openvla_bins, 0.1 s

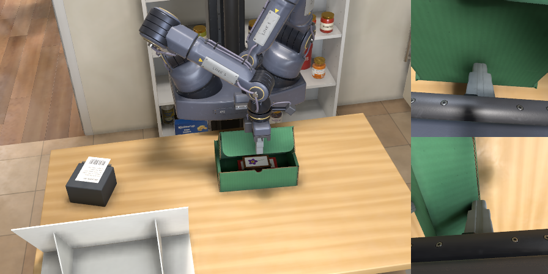R 160 36 1627, 5 78 62, 7 62 -78, 0. L 152 -24 1742, 7 95 29, -100 8 -2, 0. Base. Camera 1218, -5 -78 -62

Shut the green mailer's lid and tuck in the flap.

128 130 132 128 128 128 1 128 128 128 128 128 128 0 128 128 128
